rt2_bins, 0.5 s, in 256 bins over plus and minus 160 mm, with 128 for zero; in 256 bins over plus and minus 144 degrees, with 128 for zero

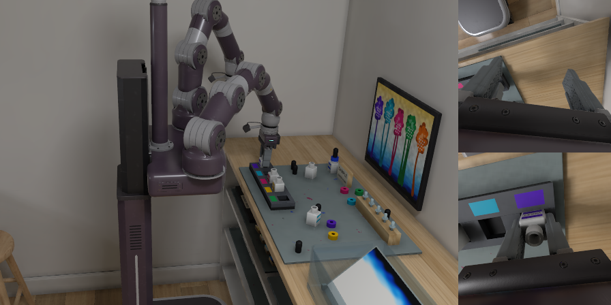R 361 210 55, -7 0 -100, -1 100 0, 34. L 256 386 205, 0 -1 -100, 45 89 -1, 94. Base. Camera -152 -1610 898, 18 90 -40, 98 -18 4

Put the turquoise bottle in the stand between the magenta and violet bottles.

0 128 128 133 128 128 128 130 128 128 128 128 128 128 0 128 128 128
